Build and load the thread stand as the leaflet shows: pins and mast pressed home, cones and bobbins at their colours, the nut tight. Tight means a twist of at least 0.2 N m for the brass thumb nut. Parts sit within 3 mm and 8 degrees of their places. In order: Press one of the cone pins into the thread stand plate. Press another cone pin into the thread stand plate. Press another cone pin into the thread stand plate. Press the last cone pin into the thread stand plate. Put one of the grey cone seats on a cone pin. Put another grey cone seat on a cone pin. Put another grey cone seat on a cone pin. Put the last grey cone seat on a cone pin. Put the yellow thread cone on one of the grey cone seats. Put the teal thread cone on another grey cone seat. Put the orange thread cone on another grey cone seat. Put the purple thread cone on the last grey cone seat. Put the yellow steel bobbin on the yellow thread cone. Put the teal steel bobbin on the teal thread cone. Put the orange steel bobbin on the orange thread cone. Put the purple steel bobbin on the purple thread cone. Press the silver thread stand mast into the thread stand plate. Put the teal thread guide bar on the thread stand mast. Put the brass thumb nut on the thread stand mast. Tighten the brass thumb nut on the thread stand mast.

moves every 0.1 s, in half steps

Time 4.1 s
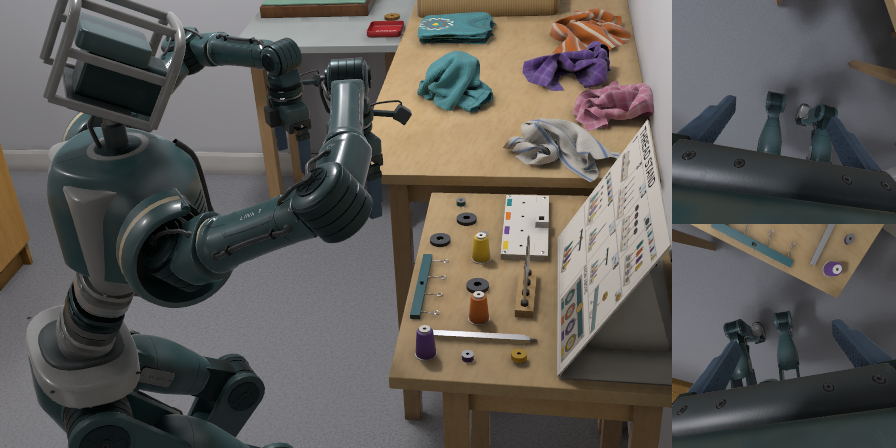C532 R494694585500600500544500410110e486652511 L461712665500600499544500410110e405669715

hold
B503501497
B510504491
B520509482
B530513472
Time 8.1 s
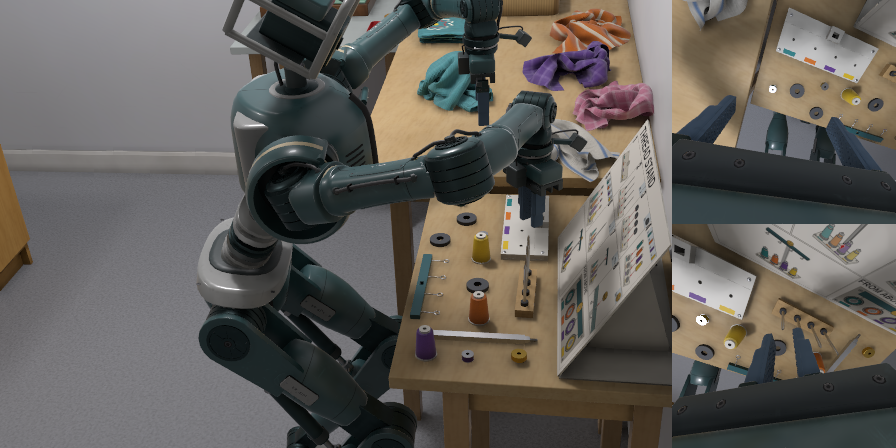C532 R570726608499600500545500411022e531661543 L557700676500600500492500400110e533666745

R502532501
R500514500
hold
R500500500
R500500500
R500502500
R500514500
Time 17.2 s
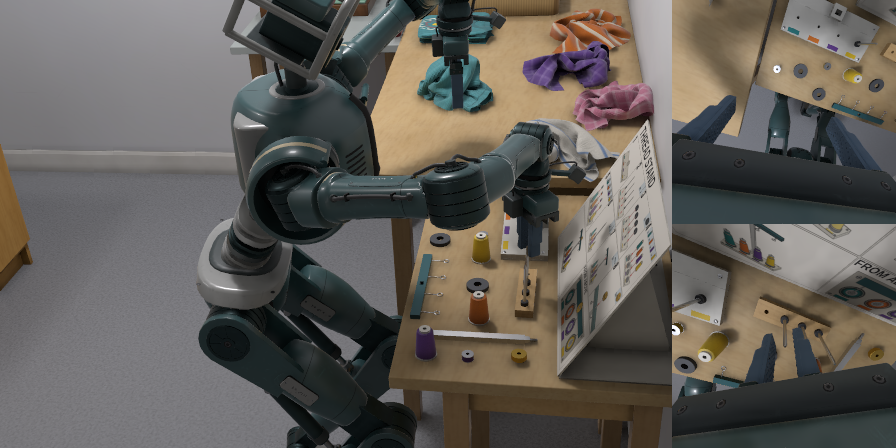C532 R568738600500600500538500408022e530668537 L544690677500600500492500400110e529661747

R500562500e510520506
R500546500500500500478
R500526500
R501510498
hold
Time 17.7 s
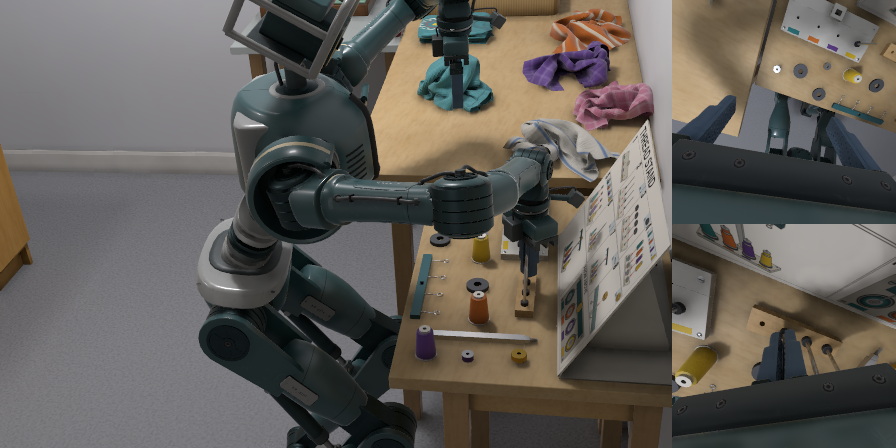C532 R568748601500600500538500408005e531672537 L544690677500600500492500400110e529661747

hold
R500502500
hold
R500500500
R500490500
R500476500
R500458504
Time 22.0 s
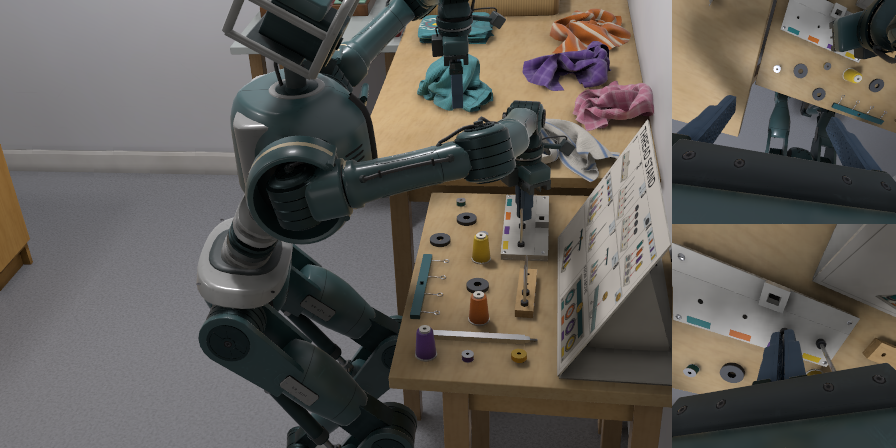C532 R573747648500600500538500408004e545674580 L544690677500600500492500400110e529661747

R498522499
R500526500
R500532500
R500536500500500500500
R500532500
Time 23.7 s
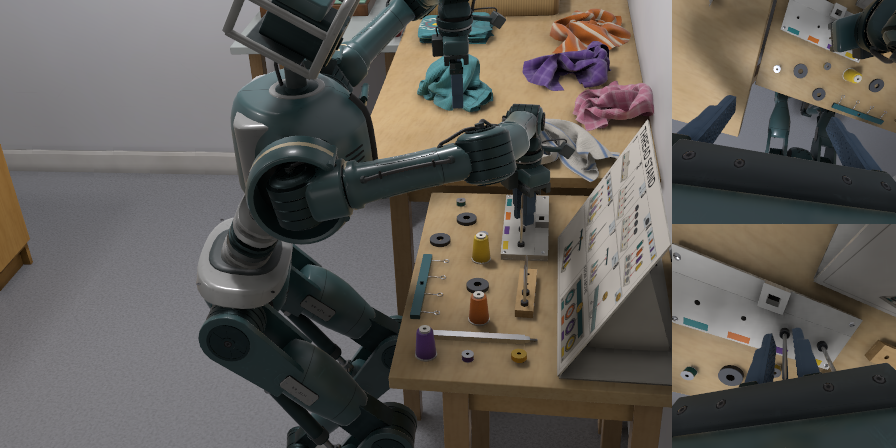C532 R573749648500600500538500408022e545675580 L544690677500600500492500400110e529661747

hold
hold
R500486500 L491490500e487480502
R500466500 L478484501e476470505
R498440499e492464498 L459492504e475480511
R500422500e489454499 L446506506e480494514
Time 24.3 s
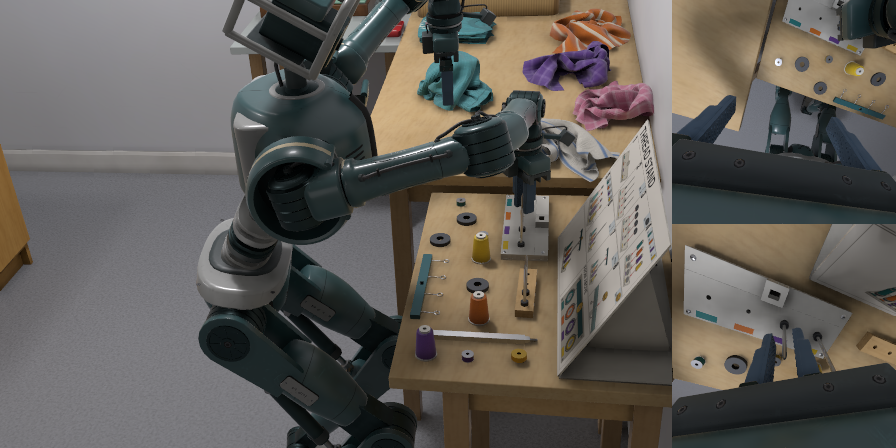C532 R573740648500600500538500408022e545671579 L538688678501600500492500400110e526657748

R499408497 L451512504e486498513
R496406486 L466510503
R495430453 L483504502
R489462422
R487492403
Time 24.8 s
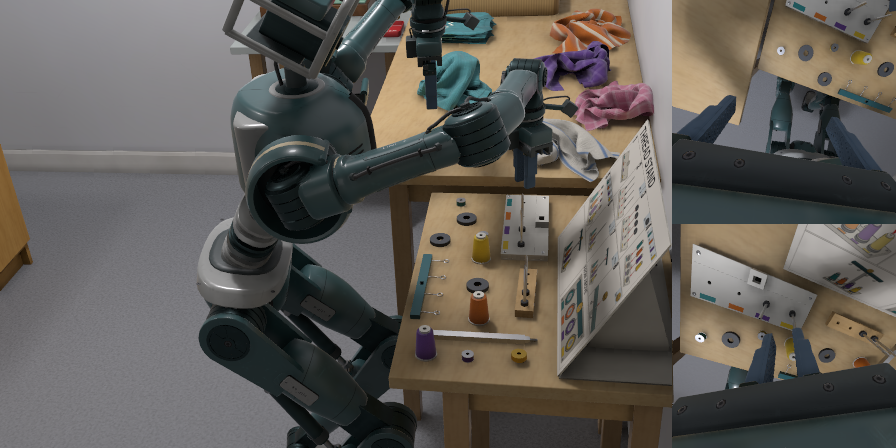C532 R572722636500600500538500408022e541660569 L532690678501600500492500400110e523657750

R486508400500502500500
R485516397e471502410
R485516397e464502413
R485514397
R486514400
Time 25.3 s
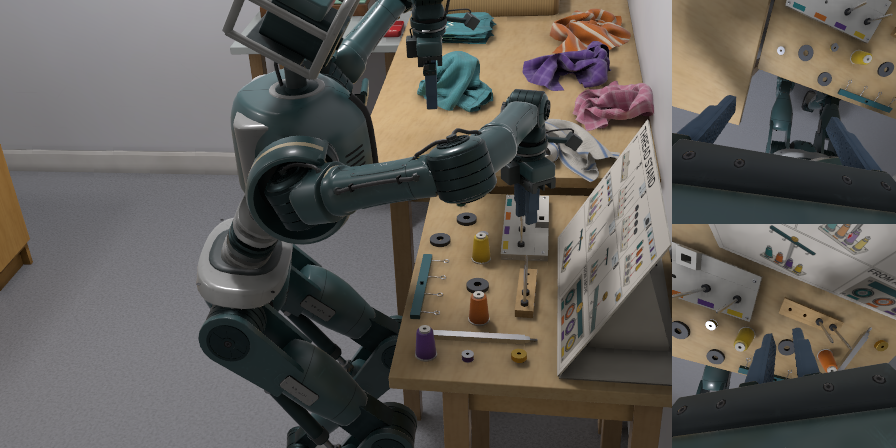C532 R568726608500600500537500407022e532661544 L532690678500600500492500400110e523657750

R487516410
R488516424499502502500
R493516448 L500502500
R496516468
R499510486
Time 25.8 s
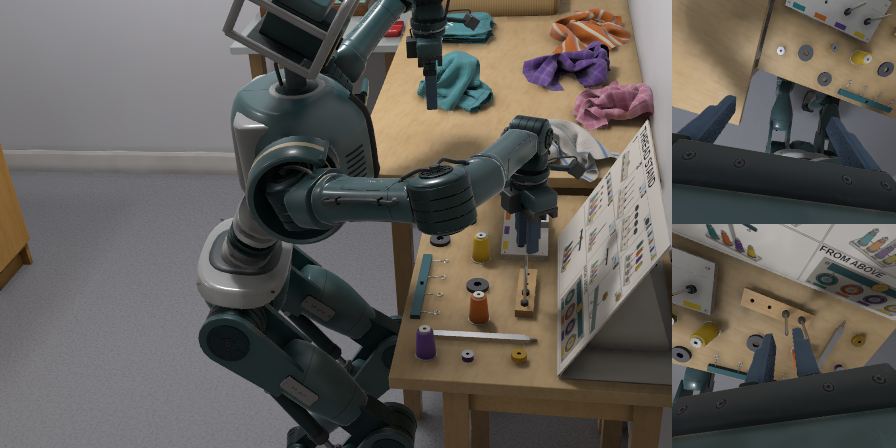C532 R566730593500600500536500407022e524666531 L532690678500600500492500400110e523657750

hold
hold
R500522500e503504502
R500544500e506512501
R500564500e509522500
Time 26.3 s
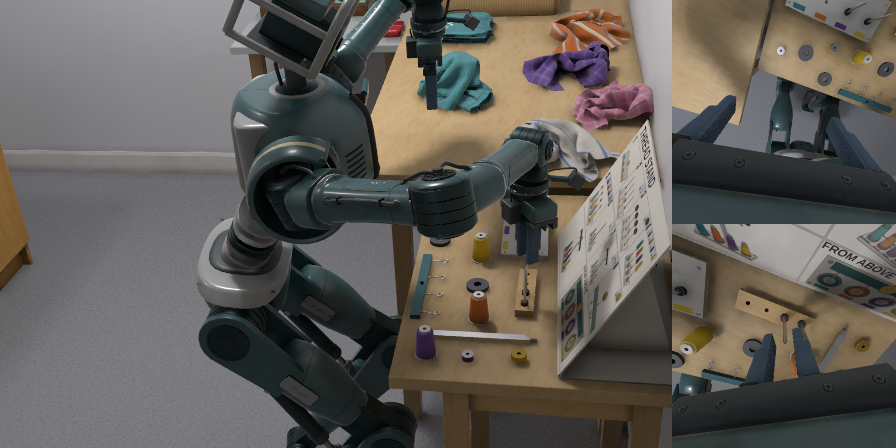C532 R566736592500600500537500407022e524667530 L532690678500600500492500400110e523657750

R502570501
R500562500
R500546500500500500478
R500526500
R501510498
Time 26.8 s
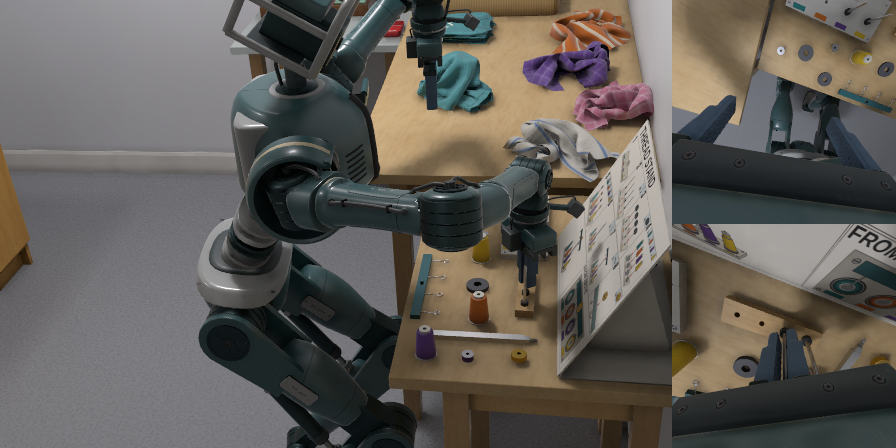C532 R566748593500600500537500407009e527673531 L532690678500600500492500400110e523657750

R500502500
hold
hold
R500488500
R500474500
R501458503
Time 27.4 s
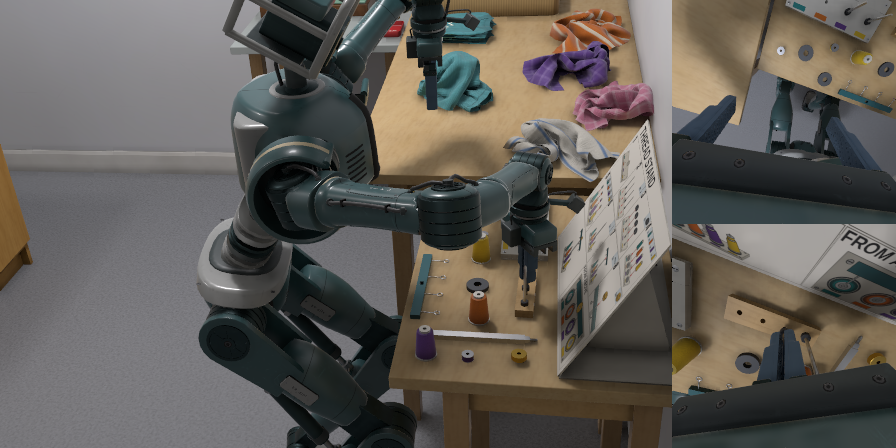C532 R566745593500600500537500407004e526672531 L532690678500600500492500400110e523657750

R500446509
R503434527
R508428546e516458537
R511434569
R513446586
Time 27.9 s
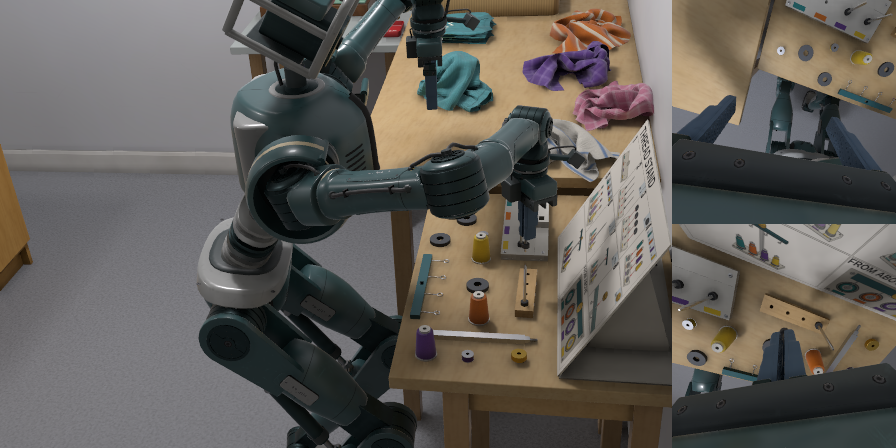C532 R568728605500600500537500407004e529664538 L532690678500600500492500400110e523657750

R513462595 L500500500
R515472598
R515476598e532484590
R514476600
R517476599499500497500
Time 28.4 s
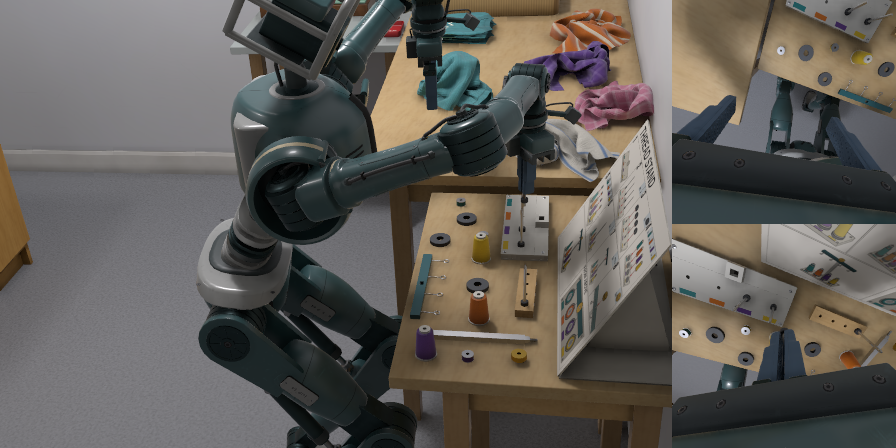C532 R571720631499600500537500407004e538659561 L532690678500600500492500400110e523657750

R517480599
R515488598
R514500593
R513520581
R510538568e504522566
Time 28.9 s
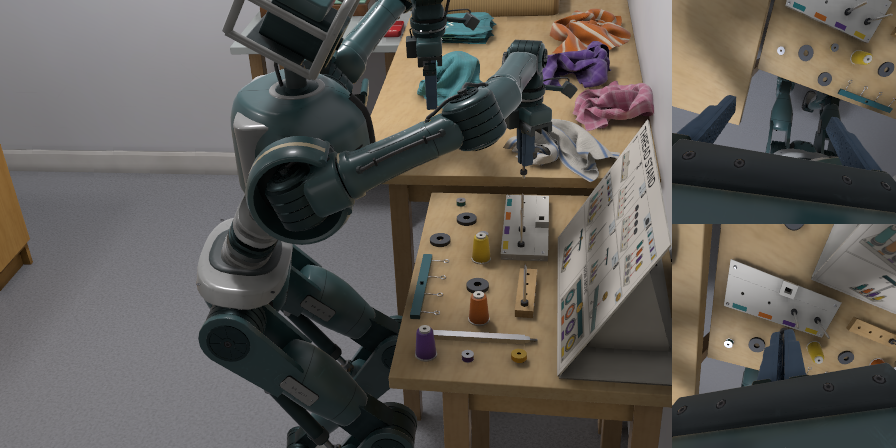C532 R574720654499600499537500407004e542662586 L532690678500600500492500400110e523657750

R508552546e504526546
R506560529e505530528
R504562514
R500560507
R501558503
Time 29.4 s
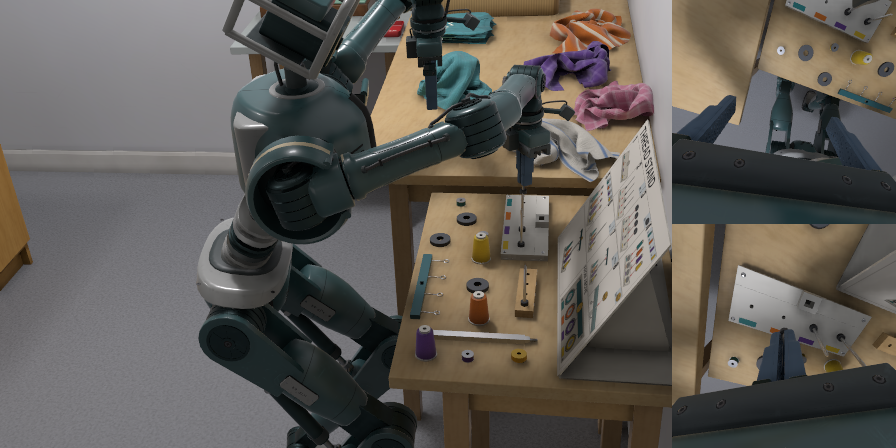C532 R575737661500600500537500407004e543669594 L532690678500600500492500400110e523657750

R500554500
R500544500
R500532500
R500518500
hold
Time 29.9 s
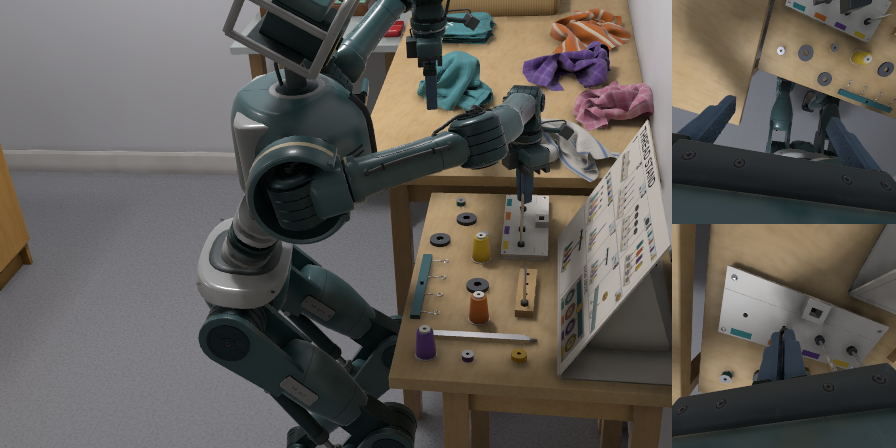C532 R575746661500600500537500407004e544675594 L532690678500600500492500400110e523657750

R500500500
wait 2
R500502500502500501500
R500504500
R500506500501500503500
R500506500
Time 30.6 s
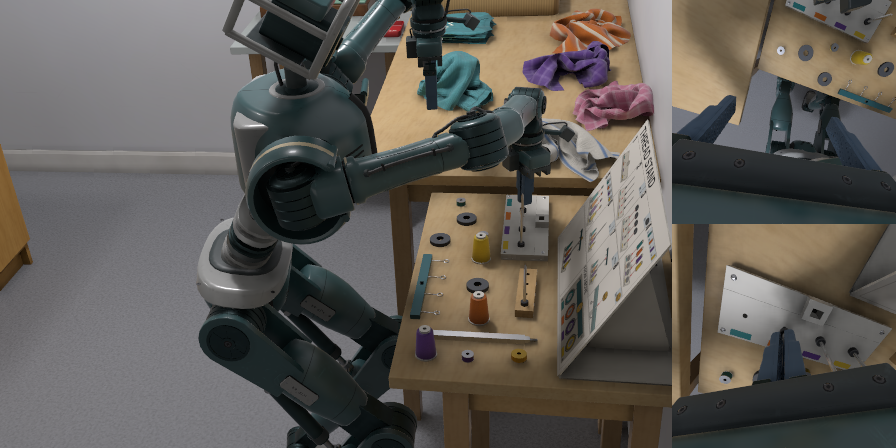C532 R576746661499600500537501407004e544676594 L532690678500600500492500400110e523657750

R500506500
R500506500
hold
hold
R500510500
R500516500
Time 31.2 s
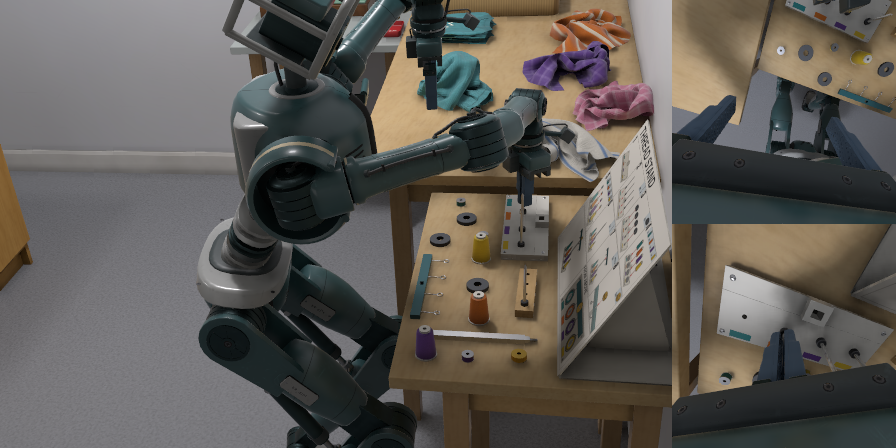C532 R576747661499600500537501407004e545676594 L532690678500600500492500400110e523657750

R500522500
R500526500
R500530500501500498500
R500534500
R500528500
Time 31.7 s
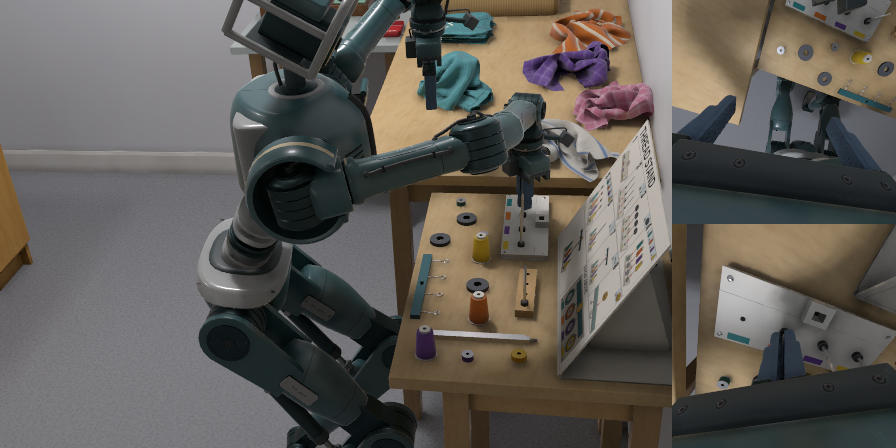C532 R576749661499600501536501407004e545678594 L531690678501600500492500400110e523657750

hold
R500518500
R500508500
R500502500
R500500500499500502500
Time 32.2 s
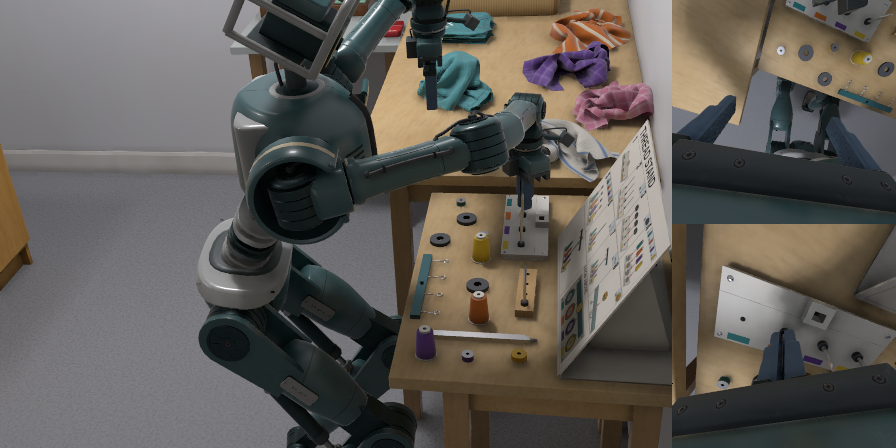C532 R576749661499600501536501407004e545677594 L532690678500600500492500400110e523657750

R500498500
R500498500500500500500
hold
hold
R500498500500500500518
hold
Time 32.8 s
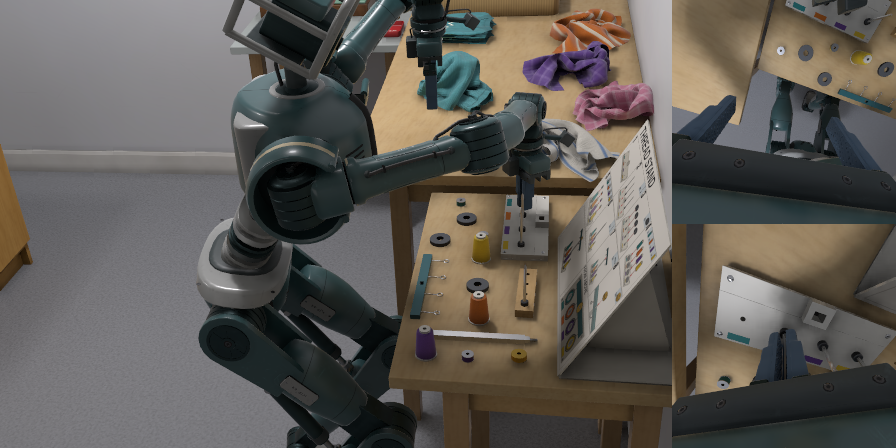C532 R576749661499600500536501407007e545677594 L532690678500600500492500400110e523657750

hold
hold
hold
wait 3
R500484500
R500466500
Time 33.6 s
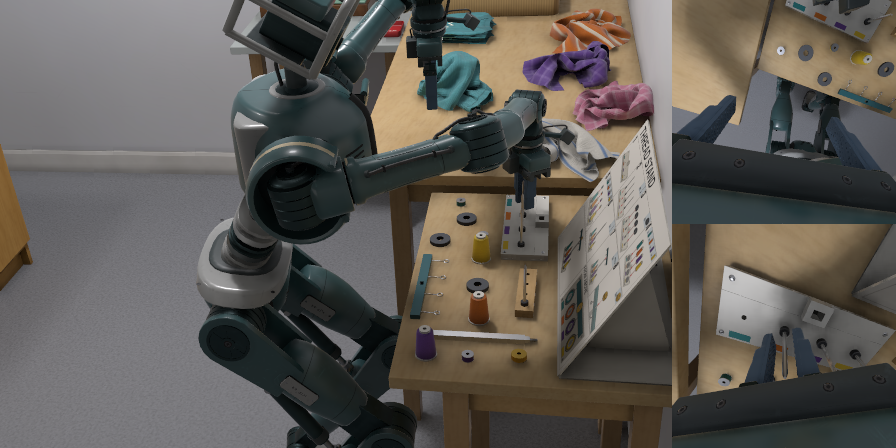C532 R576748661499600500536501407022e545677594 L532690678500600500492500400110e523657750

R500440500
R500422500
R499406495e490448494
R500402484500502500500e487444486
R498420455500508500500
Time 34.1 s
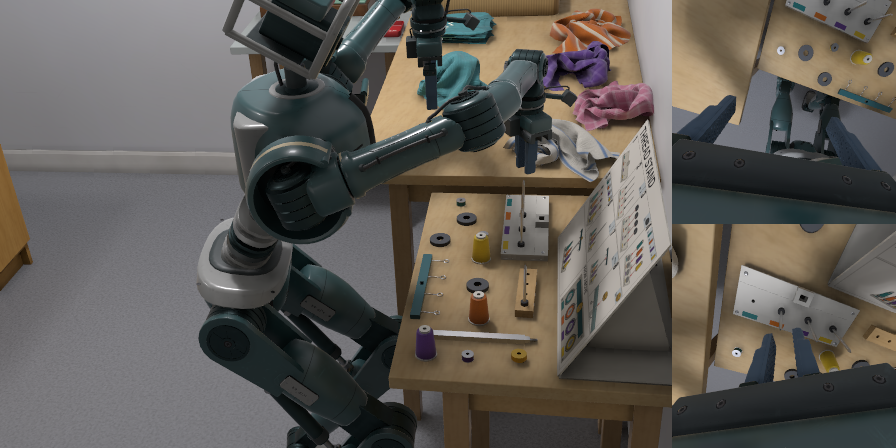C532 R576724659499600501535501407022e542665592 L532690678500600500492500400110e523657750

R497446425500514500500
R497470404500516500500
R495486396500518500500
R496494394499518502500
R496494394499518502500e477488406 L501500498500500500460
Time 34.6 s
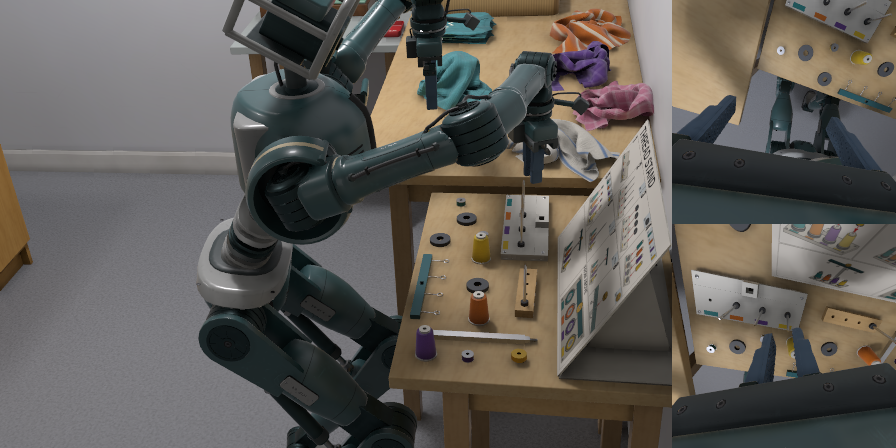C532 R575718635500600501522501402022e540659568 L532690678500600500492500400110e523657750

R496492394499518502500e471488410 L508500486500496500460
R495492396500518500500e467494412 L517502470500490500460
R496494394500518500500e464500417 L529508452500484500460
R498492395500518500500e460500422 L539514435500480500460
R498492395499518502500 L547518421500476500460
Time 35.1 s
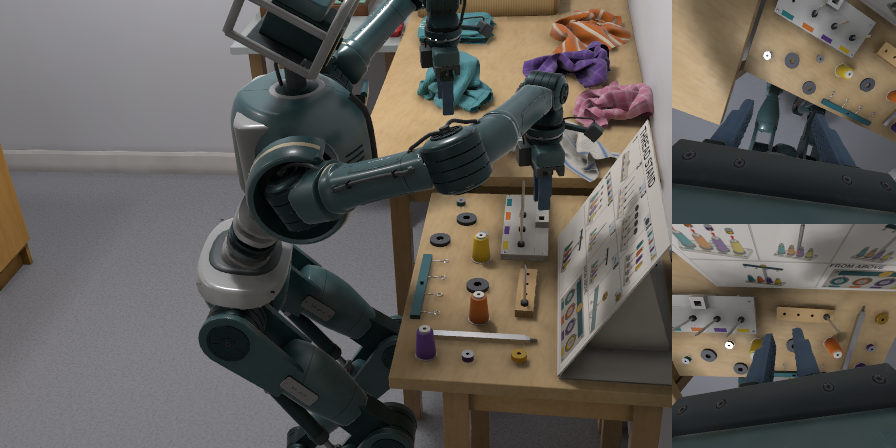C532 R574716604500600501504501400022e531658544 L539692666500600500505500400066e530654741

R496492394499516502500 L552522412500474500460
R498492395500516500500 L553524411500474500460
R498492395498518499500 L553524411498474499500
R497492397498518499500e450508446 L553524411498472499500e532490415
R497492397500518500500e450508451 L555524412499472497500e527492412
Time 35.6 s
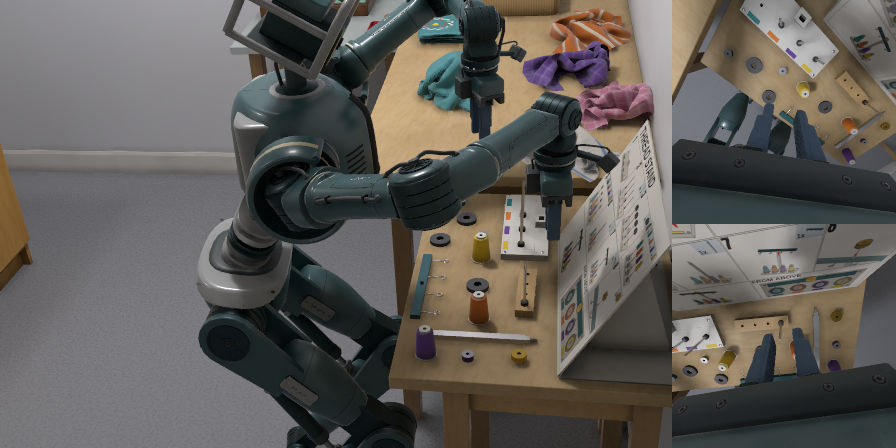C532 R574714576500600501488501401022e518660527 L553698643499600501530501405022e542651719

R498492395500518500500e451512456 L555522412499472497500e524498410
R498494395499518502500e454514460 L554524409498472499500e520506408
R498492395499518502500e457514466 L552526410498470499500
R498492395500518500500e460514470 L548528408498468499500
R498492395498518499500 L542532406499464497500
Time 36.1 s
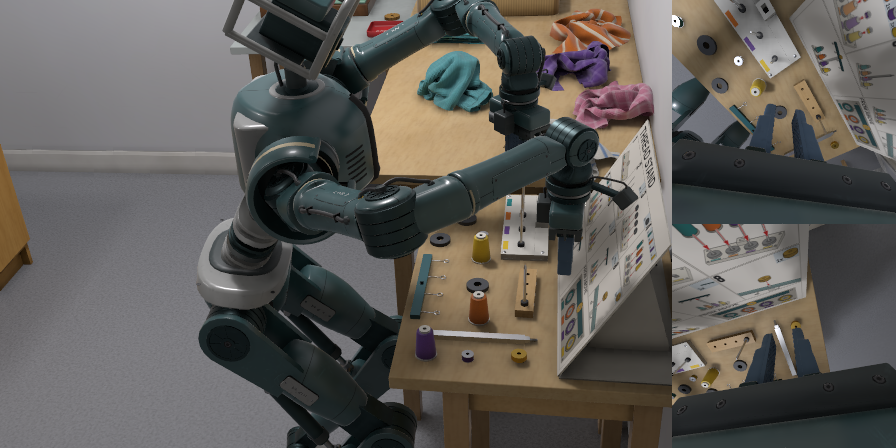C532 R573712547500600501471501404022e505664516 L567705618499600500555501417022e547652694

R498492398498516499500 L535536407499458497500
R498494407500516500500 L521542406498450499500
R498494418500514500500 L509548408498442499500
R500496440498510499500 L490554416498436499500e483526417
R500496463498506499500 L475558426498434499500e481522429
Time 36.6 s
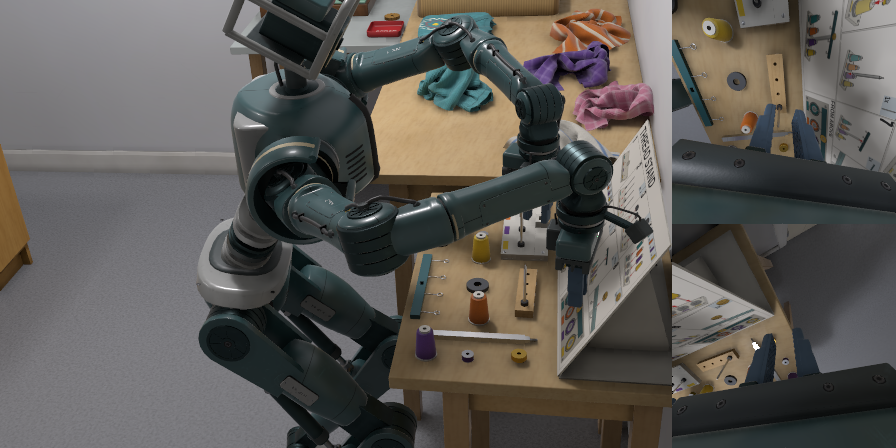C532 R572710527500600501460501408022e499668512 L570716597499600501586501449022e545660668

R500498484 L470554439498438499500
L471550449498448499500
L481540464498464499500
R500500500 L489528480498478499500
L496514491
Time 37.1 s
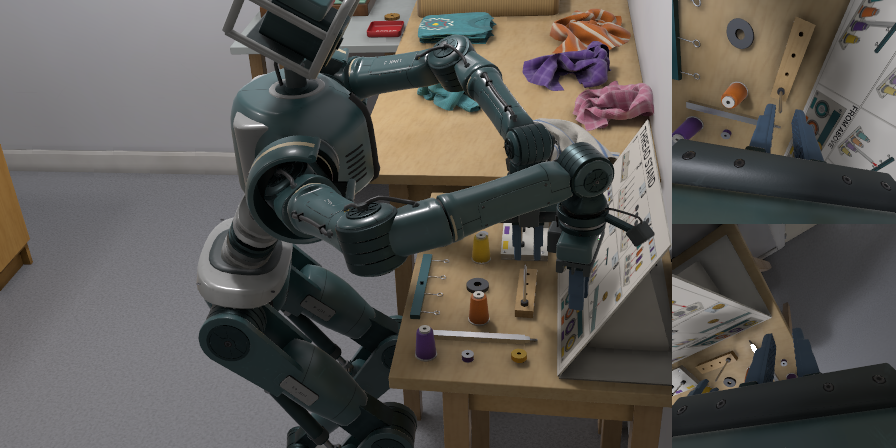C532 R572710525500600500459500409022e499668512 L563729585500600500599500489022e542666656

L497504498500498500500
hold
hold
L498520499
L495542497
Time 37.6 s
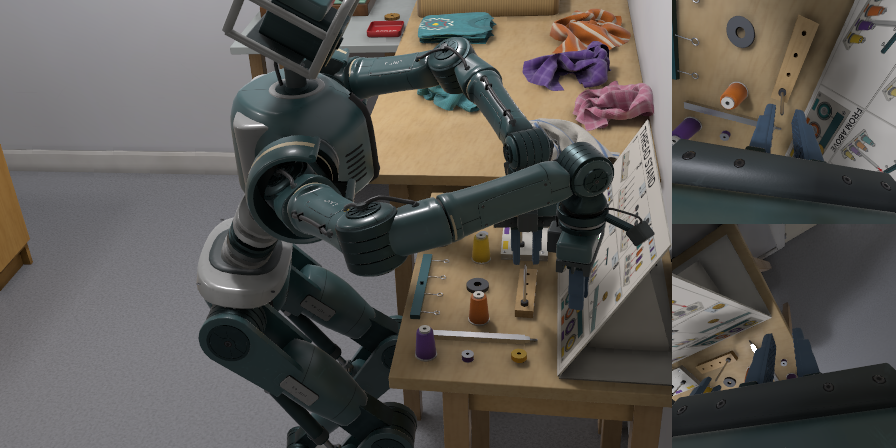C532 R572710525500600500459500409022e499668512 L563732584500600500599500489022e542666656

L495562497
L497570501e505528496
L499564502
L500546500500500500478
L500526500
